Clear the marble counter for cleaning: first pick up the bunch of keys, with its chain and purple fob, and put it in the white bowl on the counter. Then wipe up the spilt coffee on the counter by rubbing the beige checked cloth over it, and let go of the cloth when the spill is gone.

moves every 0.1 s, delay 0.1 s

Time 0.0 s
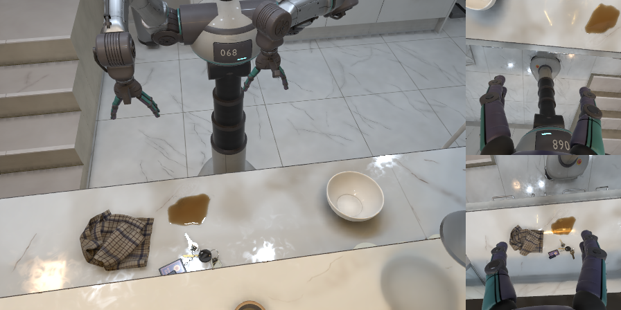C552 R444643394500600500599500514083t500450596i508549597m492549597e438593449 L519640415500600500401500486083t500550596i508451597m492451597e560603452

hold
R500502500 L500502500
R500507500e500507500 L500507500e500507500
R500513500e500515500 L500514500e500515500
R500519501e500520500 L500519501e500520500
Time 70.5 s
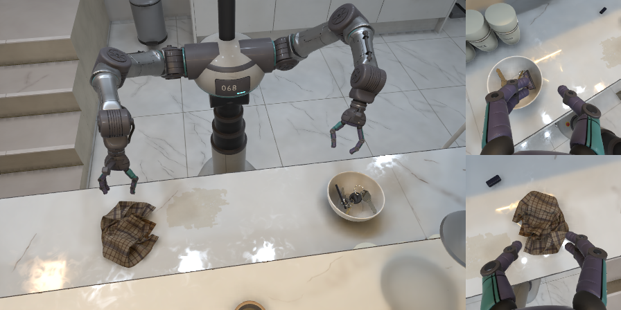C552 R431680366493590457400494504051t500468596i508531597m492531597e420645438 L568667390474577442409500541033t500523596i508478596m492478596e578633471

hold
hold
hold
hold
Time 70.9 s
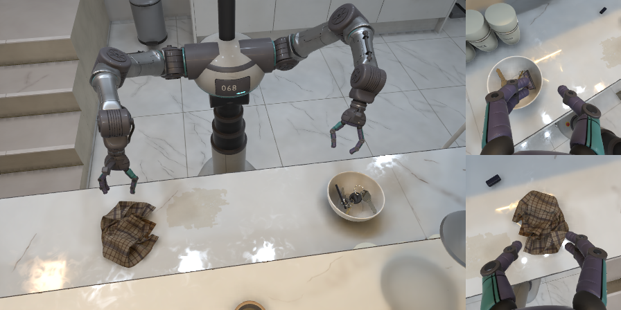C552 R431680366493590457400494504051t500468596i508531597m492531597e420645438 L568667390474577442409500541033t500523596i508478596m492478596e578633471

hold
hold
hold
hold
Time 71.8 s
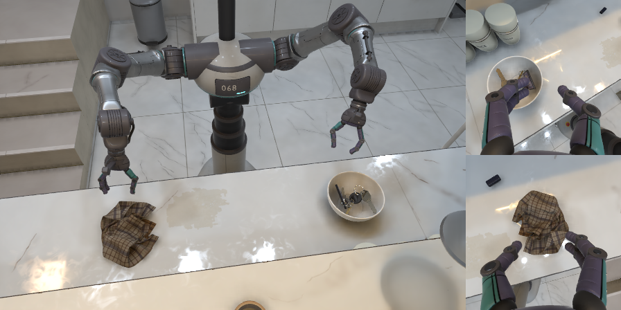C552 R431680366493590457400494504051t500468596i508531597m492531597e420645438 L568667390474577442409500541033t500523596i508478596m492478596e578633471

done
